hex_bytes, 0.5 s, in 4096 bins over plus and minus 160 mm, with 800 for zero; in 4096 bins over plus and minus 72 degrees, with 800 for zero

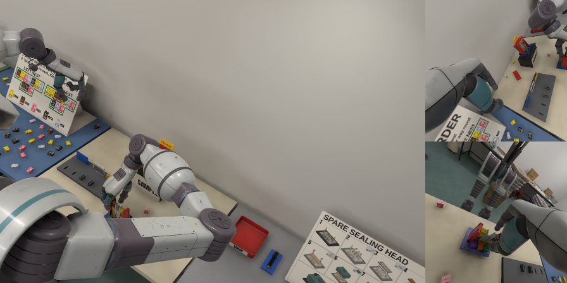R -171 1179 927, -9 100 3, -71 -4 -71, 20, tips 21 30 153, 23 86 155, 9 55 92. L -396 955 1245, 0 100 0, -95 0 -30, 16, tips 22 -32 153, 23 -84 155, 9 -54 93. Base. Camera 1274, 11 66 75, 99 -17 0

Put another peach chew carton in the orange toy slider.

7FF814697802806800D54800800800800800800800800800800800800800800800DCD800800800800800800800800800800800800
